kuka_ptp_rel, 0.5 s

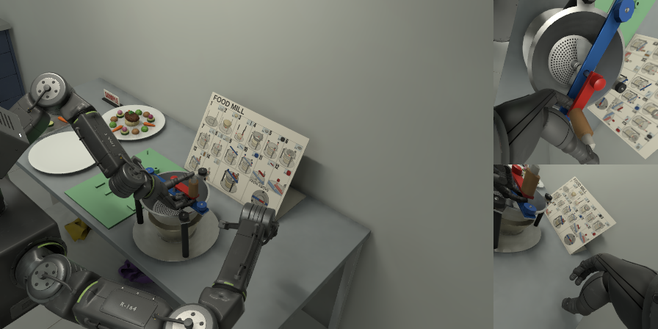R joints 118 78 -111 103 98 -58 -2, 514 -362 186, 0 1 -100, 90 43 0, 30, tips 12 18 105, 20 60 106, 6 60 106, -8 34 55, -18 33 50. L joints 125 1 -117 110 55 -59 -73, 518 -113 223, 94 -35 0, -1 -2 100, 81, tips 13 8 104, 20 -86 105, 6 -85 106, -8 -34 52, -18 -33 47. Torso joints 721. Base. Camera -152 -850 1063, 62 50 -60, 66 -75 5

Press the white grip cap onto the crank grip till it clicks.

R: GRIP(30.4)
L: PTP_REL {A1 3.45, A2 2.24, A3 2.84, A4 9.00, A5 1.30, A6 -4.55, A7 4.07}
L: SET_middle({middle_x -0.8, middle_y -0.2, middle_z -0.3})
L: SET_ring({ring_x 0.1, ring_y 0.4, ring_z 3.5})
L: SET_little({little_x -0.3, little_y -1.0, little_z 1.3})
